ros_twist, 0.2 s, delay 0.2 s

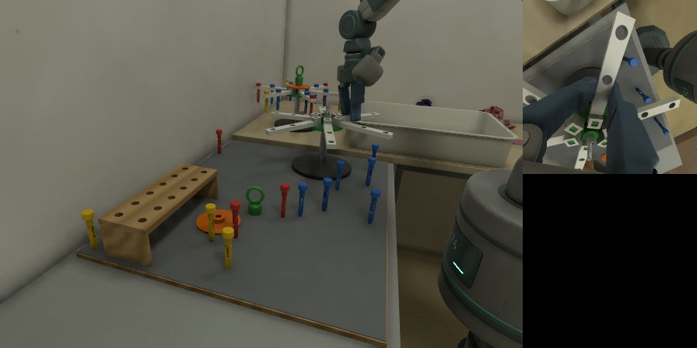R 383 -348 167, -9 13 -99, -56 82 16, 21. Base. Camera 485 648 409, 15 -90 -41, -98 -18 3

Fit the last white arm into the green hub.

twist: {linear: {x: -0.002, y: 0.002, z: -0.001}, angular: {x: 0.00, y: 0.00, z: 0.00}}
gripper: {position: 0.009}
cmd_vel: {linear: {x: 0.000, y: 0.000}, angular: {z: 0.00}}
